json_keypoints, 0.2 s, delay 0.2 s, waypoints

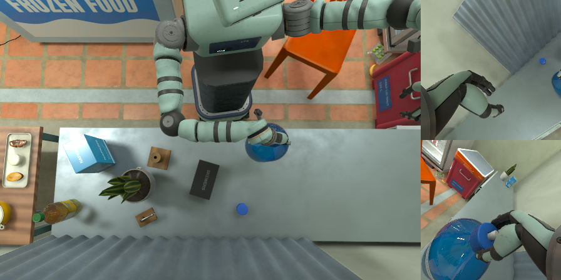R 492 109 987, 0 -1 -100, 30 95 0, 53, tips 12 7 105, 18 73 106, 3 72 105. L 479 361 1324, 0 0 -100, -100 10 0, 32, tips 13 -17 104, 18 -62 105, 4 -62 105. Base. Camera 574 -143 1941, -12 1 -99, 14 99 -1
{"right": {"points": [492.1, 109.6, 1106.7, 481.3, 74.2, 986.8, 503.1, 143.8, 986.5], "thumb": [11.7, 6.9, 104.5], "index": [17.9, 72.6, 105.6], "middle": [3.2, 72.1, 105.2]}, "left": {"points": [479.0, 360.7, 1444.4, 452.7, 363.1, 1324.5, 504.4, 358.1, 1324.3], "thumb": [12.7, -17.2, 104.4], "index": [17.7, -62.0, 105.2], "middle": [3.6, -61.6, 105.3]}, "base": [0.0, 0.0, 0.000]}

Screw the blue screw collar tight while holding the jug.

{"right": {"points": [493.3, 109.9, 1106.4, 465.3, 98.2, 986.7, 519.2, 120.4, 986.1], "thumb": [13.7, 24.8, 103.3], "index": [17.1, 60.1, 104.4], "middle": [3.2, 64.6, 104.4]}, "left": {"points": [479.1, 361.3, 1443.8, 452.9, 363.6, 1323.9, 504.4, 359.2, 1323.7], "thumb": [12.8, -16.1, 104.6], "index": [17.6, -62.0, 105.2], "middle": [3.5, -62.2, 105.3]}, "base": [0.0, 0.1, 0.000]}
